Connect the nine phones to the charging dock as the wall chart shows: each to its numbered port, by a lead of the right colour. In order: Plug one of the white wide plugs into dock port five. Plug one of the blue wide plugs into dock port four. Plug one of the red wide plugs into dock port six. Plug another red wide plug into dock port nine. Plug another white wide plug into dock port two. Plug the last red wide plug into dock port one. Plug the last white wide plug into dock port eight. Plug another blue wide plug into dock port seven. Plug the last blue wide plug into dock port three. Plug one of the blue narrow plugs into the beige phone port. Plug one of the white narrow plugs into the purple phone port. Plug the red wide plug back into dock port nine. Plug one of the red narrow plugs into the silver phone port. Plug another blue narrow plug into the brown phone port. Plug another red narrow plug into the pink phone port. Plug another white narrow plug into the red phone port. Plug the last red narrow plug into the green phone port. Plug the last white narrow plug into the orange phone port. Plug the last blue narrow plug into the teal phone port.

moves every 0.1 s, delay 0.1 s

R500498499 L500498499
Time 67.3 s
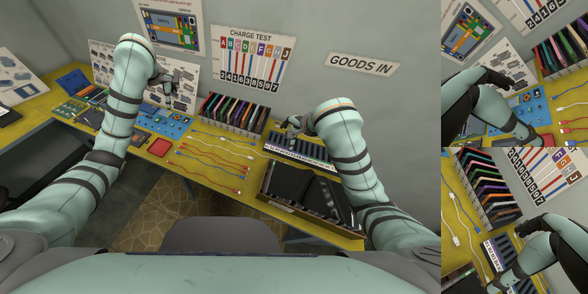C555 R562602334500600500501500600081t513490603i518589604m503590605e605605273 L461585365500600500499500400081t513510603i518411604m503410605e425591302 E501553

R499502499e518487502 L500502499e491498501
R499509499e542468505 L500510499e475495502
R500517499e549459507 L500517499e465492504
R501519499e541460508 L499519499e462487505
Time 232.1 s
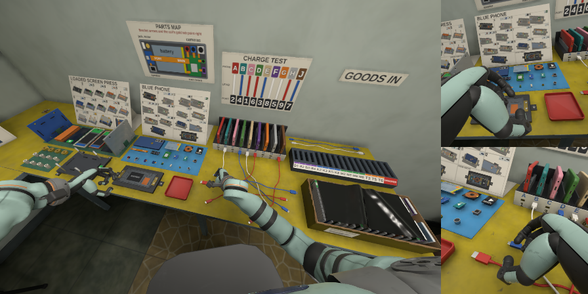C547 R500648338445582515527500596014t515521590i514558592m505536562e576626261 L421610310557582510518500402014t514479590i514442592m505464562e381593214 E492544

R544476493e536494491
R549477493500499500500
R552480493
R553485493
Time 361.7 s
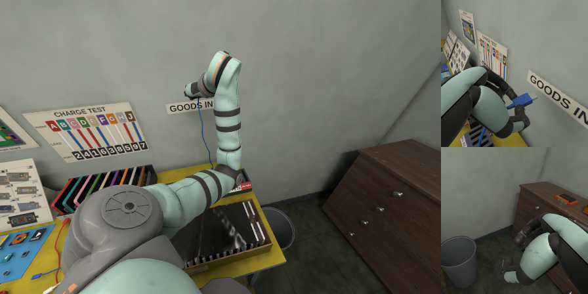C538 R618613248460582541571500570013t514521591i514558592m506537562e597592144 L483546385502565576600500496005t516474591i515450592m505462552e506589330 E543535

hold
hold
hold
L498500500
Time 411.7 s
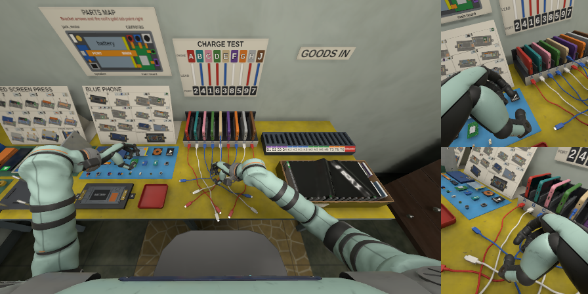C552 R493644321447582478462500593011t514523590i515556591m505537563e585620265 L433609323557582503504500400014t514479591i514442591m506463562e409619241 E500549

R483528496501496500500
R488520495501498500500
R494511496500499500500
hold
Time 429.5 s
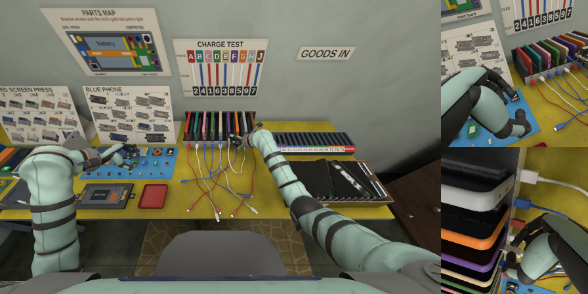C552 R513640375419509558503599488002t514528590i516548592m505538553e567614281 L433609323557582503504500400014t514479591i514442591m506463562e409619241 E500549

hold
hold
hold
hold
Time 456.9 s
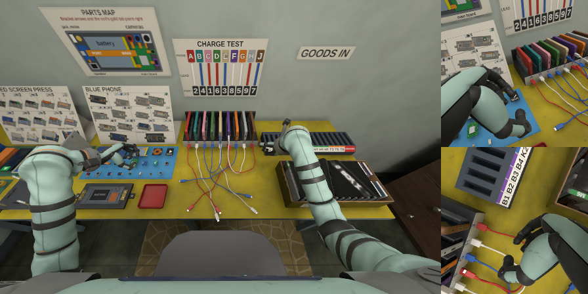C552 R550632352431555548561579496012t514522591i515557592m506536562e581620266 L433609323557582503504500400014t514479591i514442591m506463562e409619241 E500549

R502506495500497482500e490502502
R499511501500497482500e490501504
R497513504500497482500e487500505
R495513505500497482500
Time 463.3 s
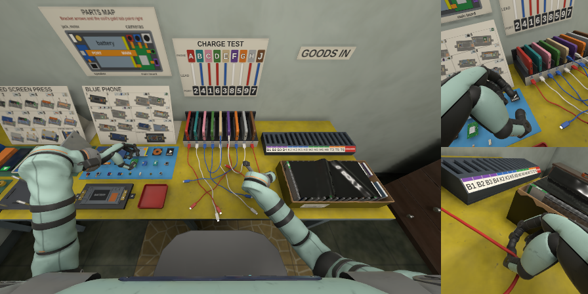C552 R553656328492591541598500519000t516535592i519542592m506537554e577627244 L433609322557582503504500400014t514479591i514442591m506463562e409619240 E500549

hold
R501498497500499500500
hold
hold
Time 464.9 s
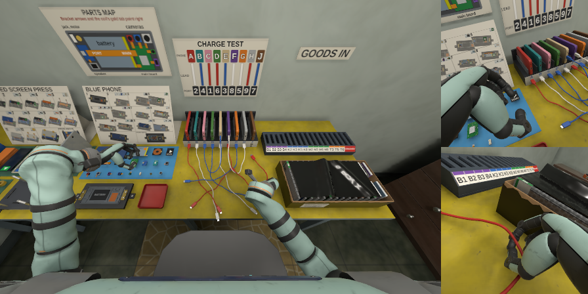C552 R554655320490591541597500524000t514536591i519542592m506537554e578627235 L433609323557582503504500400014t514479591i514442591m506463562e409619241 E500549

R502499483500497500500e501499479
R502498484500497500500
R502499483500497500500
R502500483500497500500
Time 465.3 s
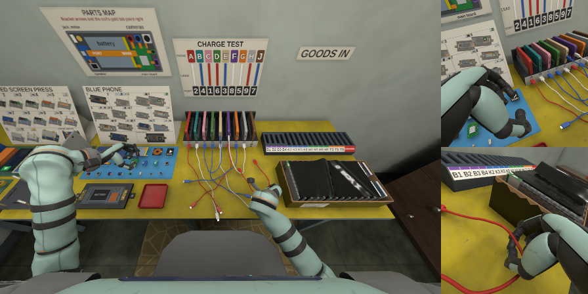C552 R554655313488591540596500529000t514536591i519542592m506537554e580626227 L433609323557582503504500400014t514479591i514442591m506463562e409619241 E500549

R502501483500498500500
R502502483500498500500
R501503484500497500500
R501504484500497500500e514494490
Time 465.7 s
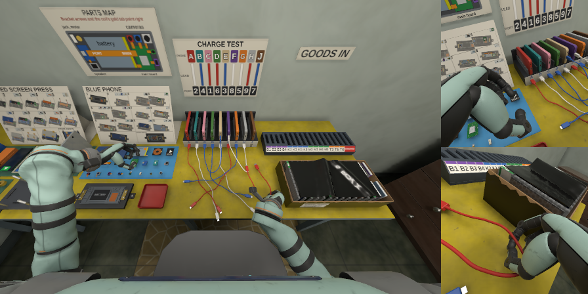C552 R555656305486591540595500532000t514536591i519542592m506537554e583624220 L433609323557582503504500400014t514479591i514442591m506463562e409619241 E500549

R501505484500497500500
R501505485500497500500
R501503488500497500500e505495488
R501501493
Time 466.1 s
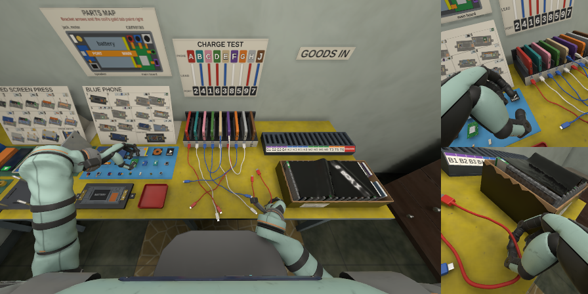C552 R555658299485591539593500537000t514536591i519542592m506537554e588622216 L433609323557582503504500400014t514479591i514442591m506463562e409619241 E500549

R500500497
hold
hold
hold
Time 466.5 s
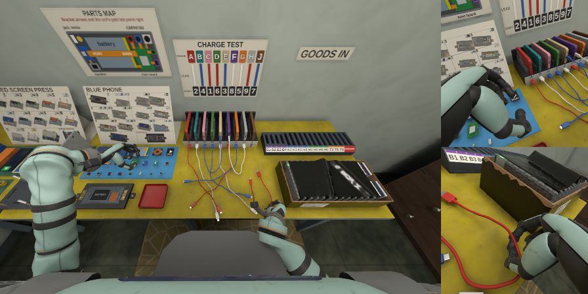C552 R555659298484591539593500537000t514536591i519542592m506537554e588622215 L433609323557582503504500400014t514479591i514442591m506463562e409620241 E500549

hold
R501498500
R501498501
hold
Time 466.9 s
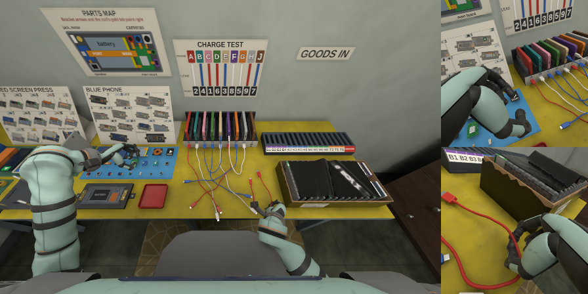C552 R555659298484591539593500537000t514536591i519542592m506537554e588622215 L433609323557582503504500400014t514479591i514442591m506463562e409620241 E500549

hold
hold
R501503501t501503498i498497497
R501506502t500491501i497507500m500499503
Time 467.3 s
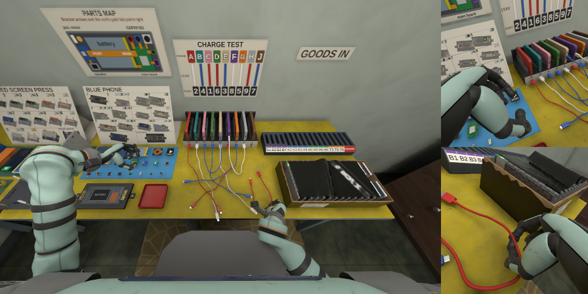C552 R555659298484591539593500537000t514536591i519542592m506537554e588622215 L433609323557582503504500400014t514479591i514442591m506463562e409620241 E500549

R501506502t499479502i495522501m500500505
R500505501t499475501i496527501
Ri496522500m499500505
R500500500t500488499
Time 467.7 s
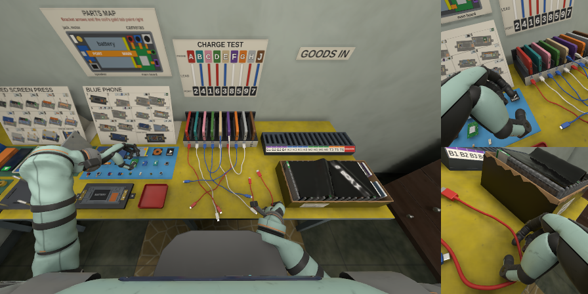C552 R555662299484591539593500537022t513516593i514564593m506537559e588622216 L433609323557582503504500400014t514479591i514442591m506463562e409620241 E500549

Rt500494499m500500503
hold
Rm500500501
hold
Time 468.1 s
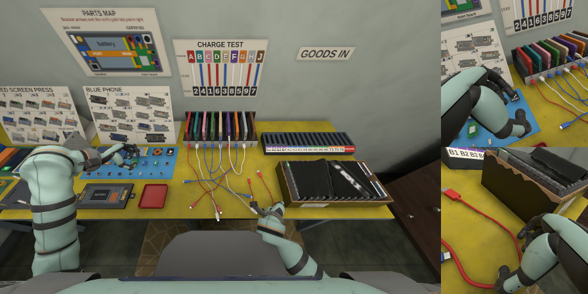C552 R555662299484591539593500537033t513508592i513571592m505537562e588622216 L433609323557582503504500400014t514479591i514442591m506463562e409620241 E500549

Rt500501500
R501497500
R501488501
R501477502e497502500
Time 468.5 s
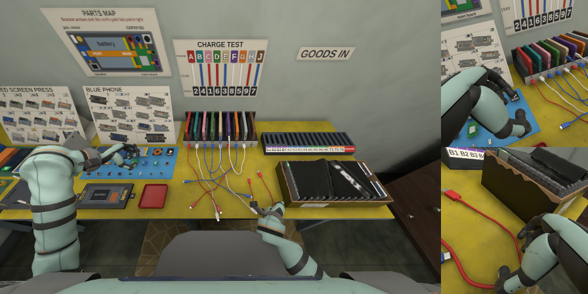C552 R555662299484591539593500537033t513508592i513571592m505537563e588622216 L433609323557582503504500400014t514479591i514442591m506463562e409620241 E500549

R500468506e493504503
R500464510e487506506
R501467512e485506509
R501472512e486506511
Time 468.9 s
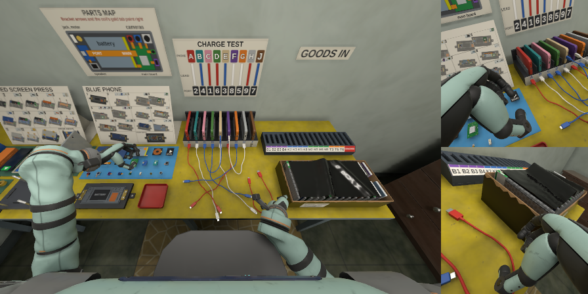C552 R555649302484591539593500537032t513509592i513571592m505537563e584624217 L433609323557582503504501400014t514479591i514442591m506463562e409619241 E500549

R501478511
R501485508
R501491504
hold
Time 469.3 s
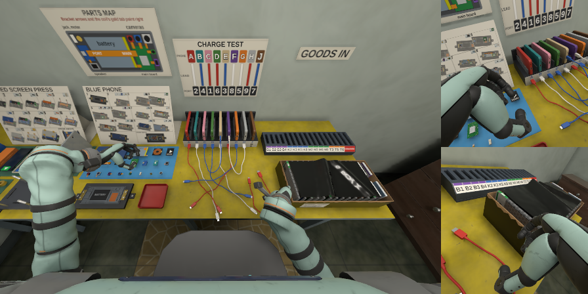C552 R555640306484591539593500538032t513509592i513571592m505537563e579626222 L433609323557582503504500400014t514479591i514442591m506463562e409619241 E500549

hold
hold
hold
R501504507502502501500t500502499i500497499
R501509516505503502500t501508498i501491499
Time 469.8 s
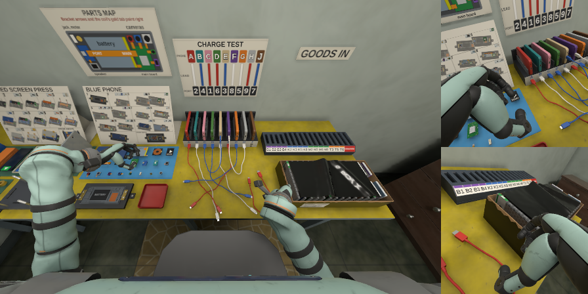C552 R555639307484591539593500537032t513509592i513571592m505537563e578626222 L433609323557582503504500400014t514479591i514442591m506463562e409619241 E500549

R501514524506504503500t501511499i501488500e507501517
R500518528507505503500t501507499i501492500e506501520
R500519526508505502500t500502500i501495500e504501518
R499518522507505502500e502501515
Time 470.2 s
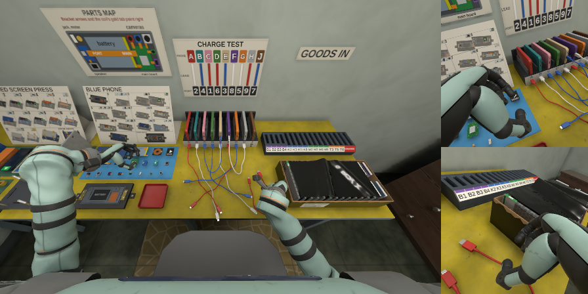C552 R555645317484587547595500531018t514517591i514560592m505537563e580626229 L433609323557582503504500400014t514479591i514442591m506463562e409619241 E500549

R498517517505504502500i500498500e496501509
R498514511504502502500t500502500e491501503
R499507505502501501500t501504500
Rt500501499i500498499
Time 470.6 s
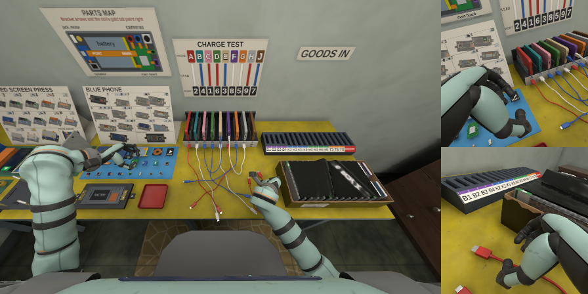C552 R555653325485582555597500526017t514517591i514558592m505537563e579627233 L433609323557582503504500400014t514479591i514442591m506463562e409619241 E500549

Rt500506498i501493497m500500498
R501499499t500501500i500499500m500500499
Rt501505499i501496499m500500498
Rt500499501i499504501m500500501
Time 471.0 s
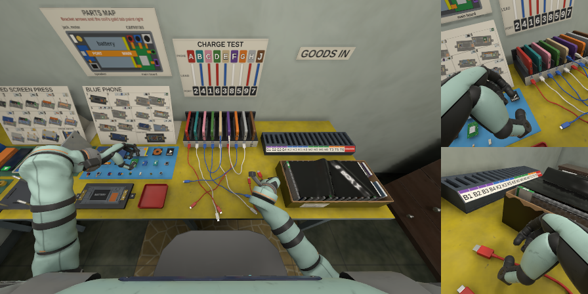C552 R554654326485582556597500526011t514522590i515555591m505537561e578627233 L433609323557582503504500400014t514479591i514442591m506463562e409619241 E500549

R499501504500499500500
R497507513500498500500t500498501
R496512518500497500500
R496514518500497500500
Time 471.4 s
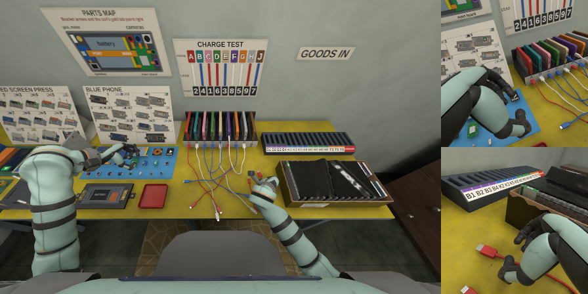C552 R554656329484582555596500527013t514521590i514557591m505537562e578627236 L433609323557582503504501400014t514479591i514442591m506463562e409619241 E500549

R497513514
R498511507500499500500
R500507501
hold
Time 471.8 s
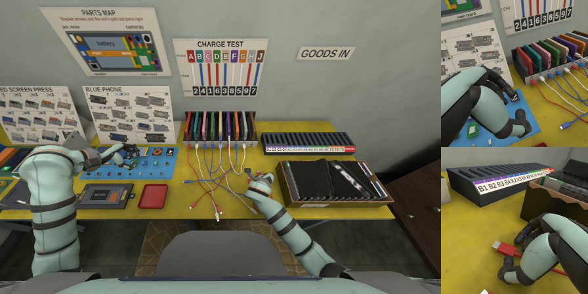C552 R552662334483582555596500530013t514521591i514558591m505537562e578627241 L433609323557582503504500400014t514479591i514442591m506463562e409619241 E500549

R501500499
hold
Rt499500500i500500501
Rt499505500i500496501
hold
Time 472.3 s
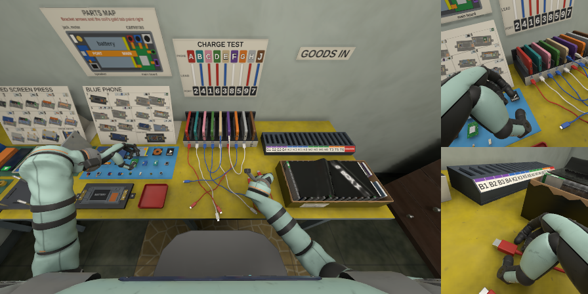C552 R552663335483582555595500530013t515521590i514558591m505537562e578627242 L433609323557582503504500400014t514479591i514442591m506463562e409619241 E500549

Ri501495500
Ri501495500
Rt500502500i501495500
Ri500495500
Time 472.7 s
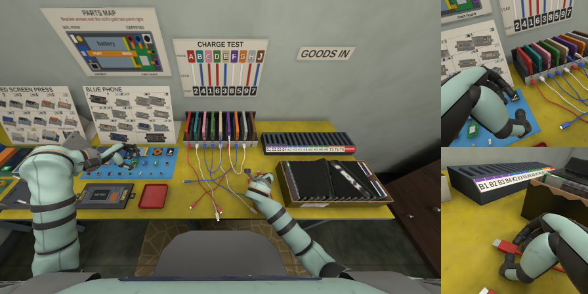C552 R552663335483582555595500530006t515525590i515552592m505537562e578627242 L433609323557582503504500400014t514479591i514442591m506463562e409619241 E500549

Rt500501499i500497498
Rt500508496i501492495m500500498
Rt501515492i503486491m500500497
Rt501516492i503486491
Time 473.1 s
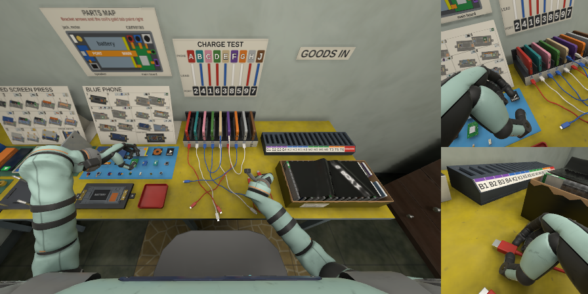C552 R552663335483582555595500530005t515526590i515550591m505537560e578627241 L433609323557582503504500400014t514479591i514442591m506463562e409619241 E500549

R500498499t502517491i504484490m500500497
R500494499
R501489498t501516492i503485491m500500497e503500500
R502484496t500511495i502489495
R502482494t500508497i502492497m500500497
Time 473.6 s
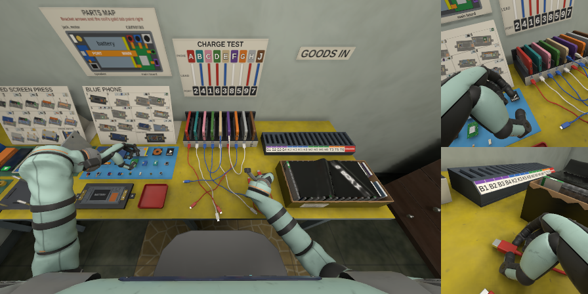C552 R552661334483582555595500530005t515526590i515550591m505537557e578627241 L433609323557582503504500400014t514479591i514442591m506463562e409619241 E500549

R502481492
R503485493m500500498
Ri501492496m500501498
hold
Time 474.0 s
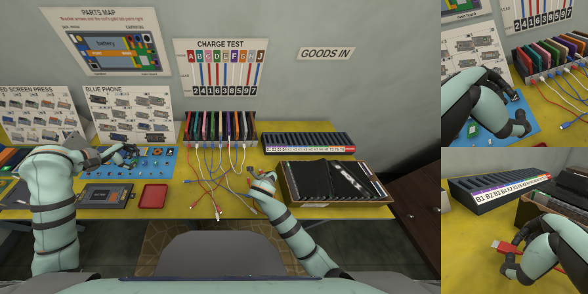C552 R553653332483582555595500530005t515526590i516550592m505537554e578627239 L433609323557582503504500400014t514479591i514442591m506463562e409619241 E500549

hold
hold
R500487502501501500500
R499474505e492501507
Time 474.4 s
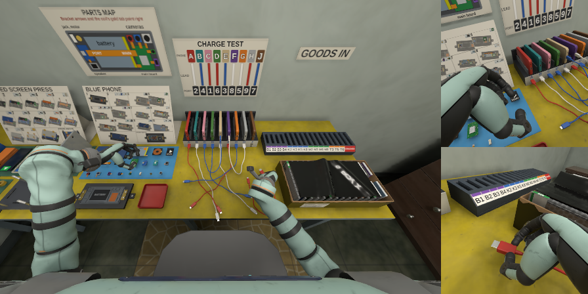C552 R553653332483582555595500530005t515526590i516550592m505538553e578627238 L433609323557582503504500400014t514479591i514442591m506463562e409619241 E500549

R497463508501502500500e486501512
R497455510501504500500e478501516
R497451510501505500500t501508496i500491495e473500519
R498450511501504500500t502510495i501489494e471498523
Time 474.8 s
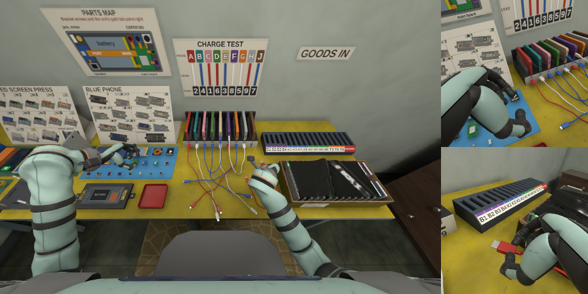C552 R552636336485581556597500526005t515526590i516550592m505538553e568628246 L433609323557582503504500400014t514479591i514442591m506463562e409619241 E500549

R498451513502504500500t502512494i502488492e470496528
R496457516502504500500t502514493i503486492e477493532
R495485522502504500500t501516491i503485490e494492529
R495516526502505500500t502518490i504484489e507494520
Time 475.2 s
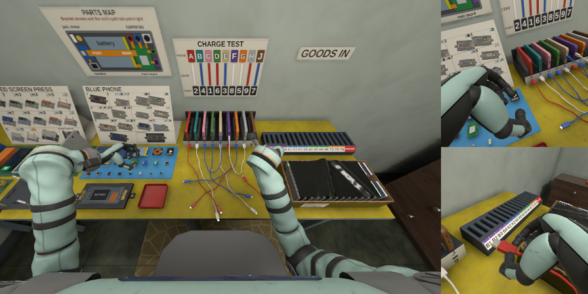C552 R551618342488580558598500521005t515526590i515550592m505538553e560626255 L433609323557582503504500400014t514479591i514442591m506463562e409619241 E500549

R497535523502504500500e511497511
R498544518501504500500t502519490i504482489e510499506
R498547516501504500500
R497547516502504500500
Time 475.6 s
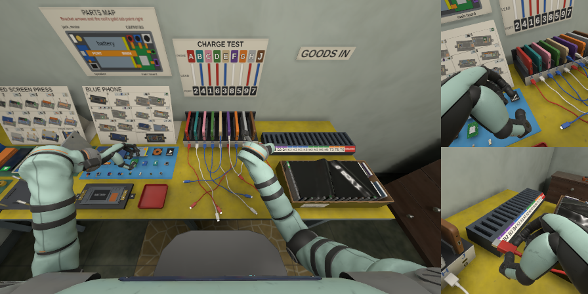C552 R548634353493579561599499513005t516526591i515550592m505538553e563624262 L433609323557582503504500400014t514479591i514442591m506463562e409619241 E500549

R497544518502503500500
R498539519501503501500
R499531520501502501500
R500522520501501500500
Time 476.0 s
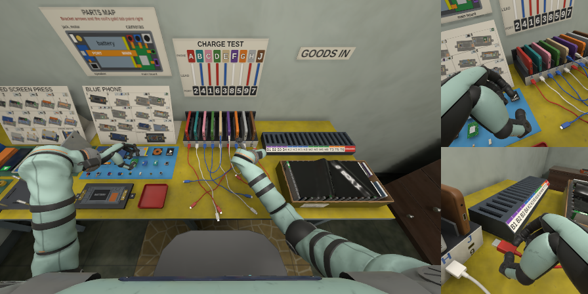C552 R547650361496578563600498508005t516526591i515550592m505538553e562622267 L433609323557582503504500400014t514479591i514442591m506463562e409619241 E500549

R501513516
R501506512500500501500
R501502506
Rt500515492i503486491m500500499
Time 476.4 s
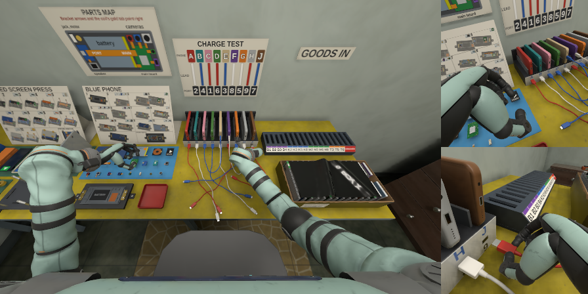C552 R547657368497577563600498507005t516526591i515550592m505538553e560618274 L433609323557582503504500400014t514479591i514442591m506463562e409619241 E500549

Rt500510495i502490494
Rt500509496i502491495
hold
hold
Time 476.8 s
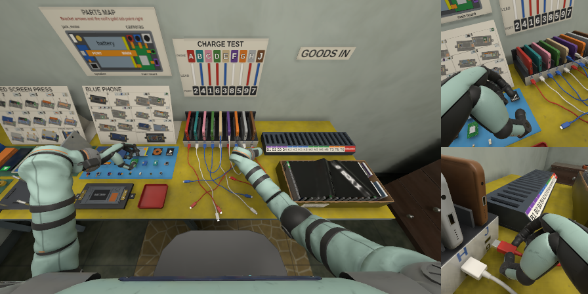C552 R547657369497578563600499507005t515526591i515550592m505538552e560618275 L433609323557582503504500400014t514479591i514442591m506463562e409619241 E500549

hold
hold
hold
R502499502502499500500
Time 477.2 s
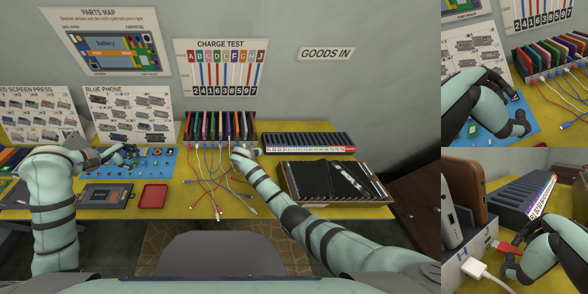C552 R547657369497578563600499507005t515526591i516550592m505538552e560618275 L433609323557582503504500400014t514479591i514442591m506463562e409619241 E500549

R503499506504498500500
R502499506503498500500
R501499504
R501500502
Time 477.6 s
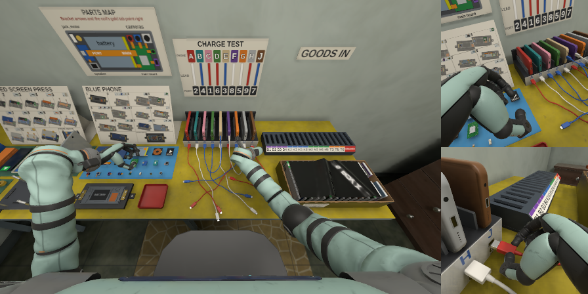C552 R547657371496575566600498509005t515526591i516550592m505538552e562617276 L433609323557582503504500400014t514479591i514442591m506463562e409619241 E500549

R501501501
R502500500
R503499499
R504499499499501500500
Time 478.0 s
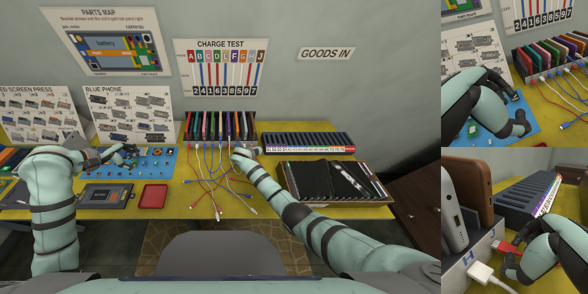C552 R548658372495575566600498509005t514526591i516550592m505538552e562617276 L433609323557582503504500400014t514479591i514442591m506463562e409619241 E500549

R503498500498503500500
R500496500495507500500
R498496500492511500500
R496496500491512499500t503511495i502489493e481483520
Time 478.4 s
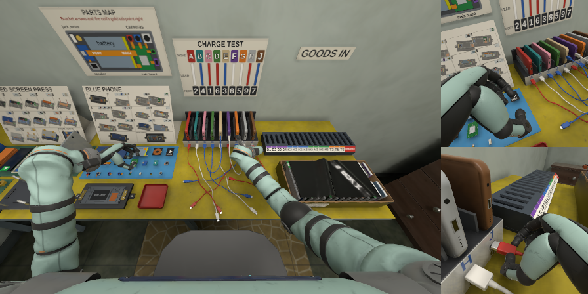C552 R548658372499578563600498504005t514526591i516550592m505538552e559616278 L433609323557582503504500400014t514479591i514442591m506463562e409619241 E500549

R496496501492510499500t503513494i502487492e487482520
R499496501497504500500t503514493i502486491e496491510
R500497501501498501500t503516492i501484490
Rt504518491i503483488
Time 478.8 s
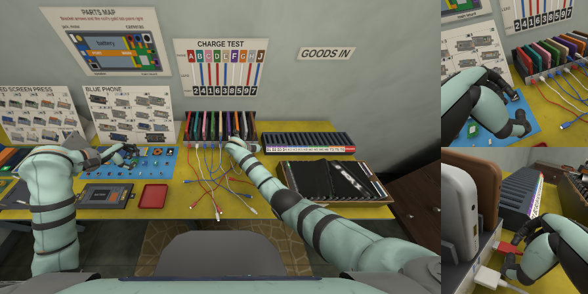C552 R547657372507583555600497491005t514526590i516550592m505538552e554611284 L433609323557582503504500400014t514479591i514442591m506463562e409619241 E500549

R501499500501499500500t504519490i504482488
hold
hold
Rt505525484i506477481
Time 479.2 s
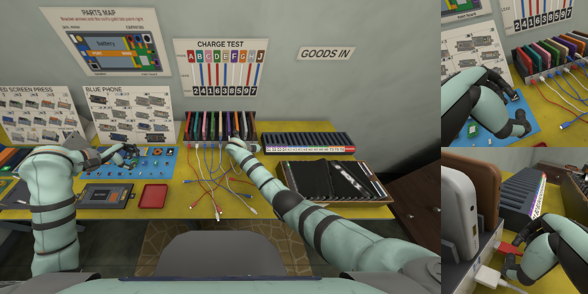C552 R547657372505583556600498494005t514526591i515550592m505538552e554611284 L433609323557582503504500400014t514479591i514442591m506463562e409619241 E500549

Rt505526483i506476480
R501499501500502500500t506527482i507475479
R501498503500504500500
R501498504501505500500e488493505
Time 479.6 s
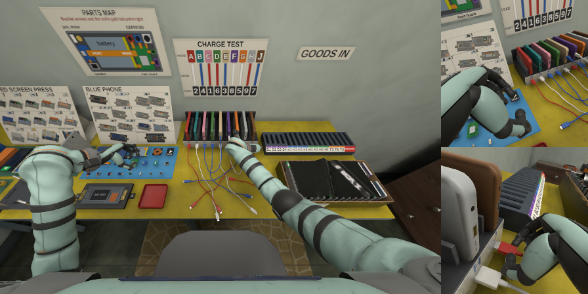C552 R547657373507583556600498492005t513526591i515550592m505538552e554611285 L433609323557582503504501400014t514479591i514442591m506463562e409619241 E500549

R501499504501504500500e486493504
R500499504500503500500e490493505
R500500505e495494506
R501500506
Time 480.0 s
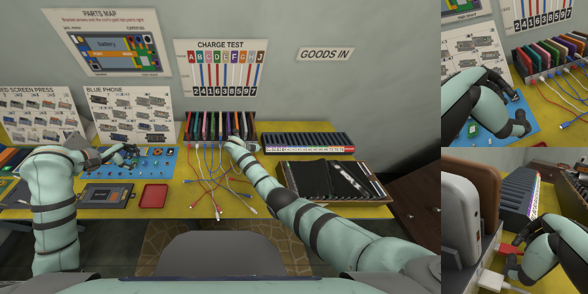C552 R547657374509582556599498487004t512527591i515551593m505538552e550609286 L433609323557582503504501400014t514479591i514442591m506463562e409619242 E500549

hold
hold
R501500506
R500500507
Rt507525482
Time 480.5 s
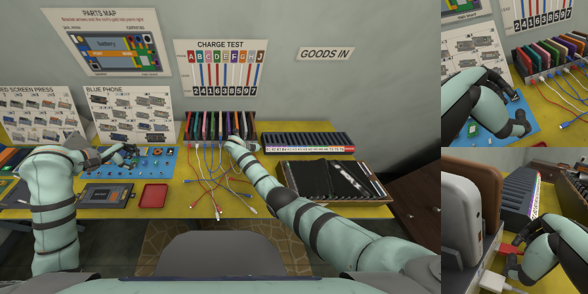C552 R547656374509582556599498487004t511528590i515551593m505538552e549608287 L433609323557582503504501400014t514479591i514442591m506463562e409619242 E500549

hold
hold
R501500502t504514493i503484491
R501499499500500500500t500500501i500499500
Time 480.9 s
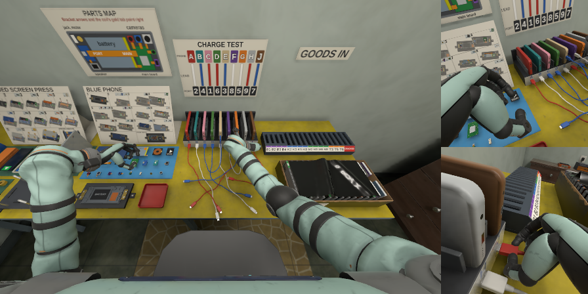C552 R547656375509582556599498487004t511528590i515551593m505538552e549608287 L433609323557582503504501400014t514479591i514442591m506463562e409619242 E500549

R501498499t500499500i500501500
R501499498t499498500i499502500
R500501492501496501500t500497500i499502500e510509492
R500502487501492502500t500496500i500503499e519515484
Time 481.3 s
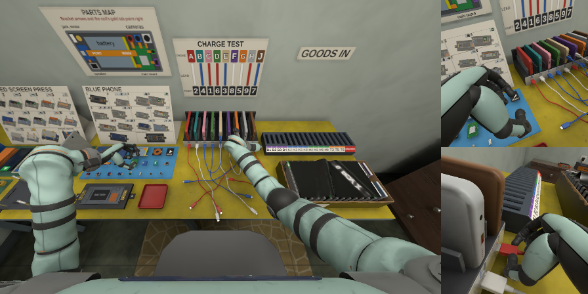C552 R547656373509582556599498487005t511527590i515553594m505538552e550609285 L433609323557582503504500400014t514479591i514442591m506463562e409619241 E500549

R500501490500494502500t500495500i500504499e514511489
R501499495t501498500i500503499m500499502e505503497
Rt502500500i500501499m500499505
Rt503501500i500499499
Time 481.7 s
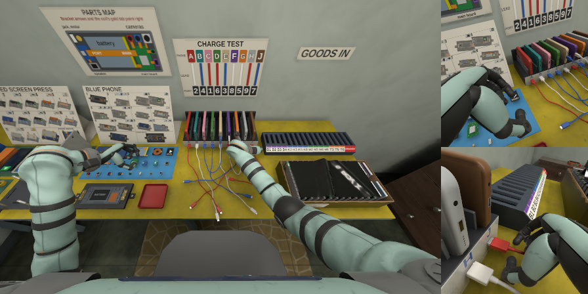C552 R547657370502582557600501495011t511523590i514557593m505537553e555614280 L433609323557582503504500400014t514479591i514442591m506463562e409619241 E500549

Rt503502500i500496499m500500508
R501500499t502504500i500494499
R502500499
Ri501495500
